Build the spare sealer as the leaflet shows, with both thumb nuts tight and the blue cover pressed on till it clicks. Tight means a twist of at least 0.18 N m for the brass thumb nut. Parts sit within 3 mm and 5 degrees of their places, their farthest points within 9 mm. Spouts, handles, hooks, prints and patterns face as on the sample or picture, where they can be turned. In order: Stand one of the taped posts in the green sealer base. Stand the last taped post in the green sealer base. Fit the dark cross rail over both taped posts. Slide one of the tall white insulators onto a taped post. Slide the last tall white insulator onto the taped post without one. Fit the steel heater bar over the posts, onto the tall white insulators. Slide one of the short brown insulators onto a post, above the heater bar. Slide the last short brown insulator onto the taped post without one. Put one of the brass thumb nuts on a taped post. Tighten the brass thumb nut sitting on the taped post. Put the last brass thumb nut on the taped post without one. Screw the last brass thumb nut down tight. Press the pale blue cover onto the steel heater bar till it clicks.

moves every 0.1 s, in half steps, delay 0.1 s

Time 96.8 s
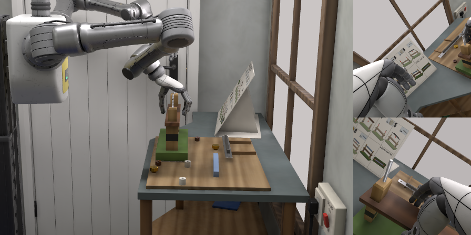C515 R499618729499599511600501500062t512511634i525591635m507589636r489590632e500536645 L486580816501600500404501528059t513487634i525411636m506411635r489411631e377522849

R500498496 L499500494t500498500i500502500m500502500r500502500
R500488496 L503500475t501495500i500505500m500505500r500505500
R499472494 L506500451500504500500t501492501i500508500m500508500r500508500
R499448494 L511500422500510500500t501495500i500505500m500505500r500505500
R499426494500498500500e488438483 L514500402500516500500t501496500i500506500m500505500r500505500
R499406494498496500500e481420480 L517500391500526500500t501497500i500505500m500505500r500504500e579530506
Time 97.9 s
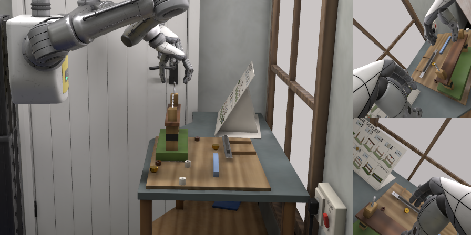C515 R500585725499600509600500508062t512512634i525590635m507590636r489590632e493512634 L492580779500600500417500556035t514475634i525425635m506422635r489422631e404532850

R515458395496484500500 L518502387498540500500m500498501
R519472389498484500500 L518500387500540498500m500499500
R518488387498484498500e446506370 L517500389500538498500
R517496391496484499500e441512380 L515500393500536500500
R510500416496488500500e449510412 L510500418498528500500
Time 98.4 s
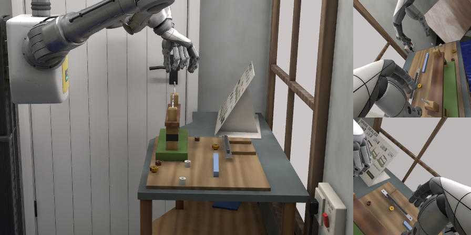C515 R504574700499600507597499523062t512512634i525590635m507590636r489590632e482508602 L498580750500600500443500582037t514476634i525423635m506423635r489422631e432540842

R507502445498492500500e446462454 L507500443498520498500
R505502461498494500500e432406490 L505502461498516498500
R504498463498494498500e422388504 L504500465500514498500
R503498459e432418500 L504500463500514500500
R507500439498494500500e437454480 L507500445500520500500
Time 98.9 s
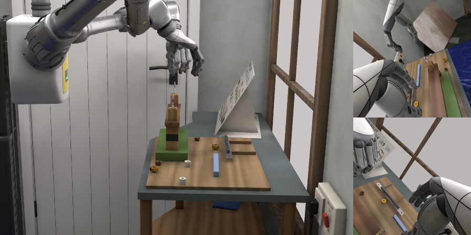C515 R507574684499600505595500531062t512512634i525590635m507590636r489590632e465496590 L500580734500600500460500592037t514476634i525423635m506423635r489422631e446542832

R515502409498488500500e438504437 L514502416500528500500
R519502391498484498500e440552403 L519502393500536500500
R518504383498484498500e439578397 L518502383500538500500
R516504383496486499500e433570414 L516500385500538498500
R516502387496484499500e429560428 L515502391500540498500
